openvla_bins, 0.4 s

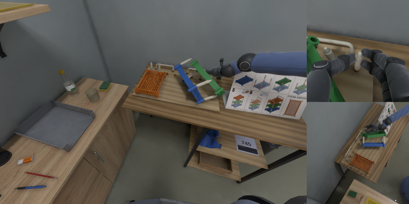R 455 -222 952, 12 -18 98, 99 11 -10, 10, tips 0 -16 176, 15 17 177, -15 17 178. Base. Camera 628, -1 -69 -72

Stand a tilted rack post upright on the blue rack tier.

125 109 104 128 128 128 0 128 127 129 128 129 128 128 129 128 128 128 128
